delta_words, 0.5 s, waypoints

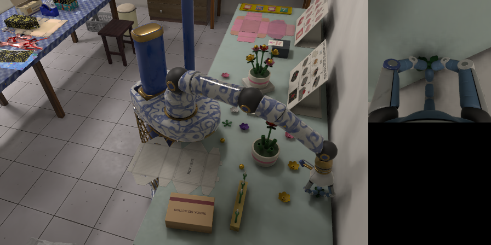R 513 1067 630, 15 98 -10, 98 -13 12, 10, tips 0 -15 132, 11 7 132, -10 5 132. Base. Camera 1085, -3 70 71, 100 5 0

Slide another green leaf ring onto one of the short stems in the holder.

R left 155 up 96 near 22 tipaway 3 cw 14 tipleft 3 close 10t500503498i497497497m504498497 B500500500
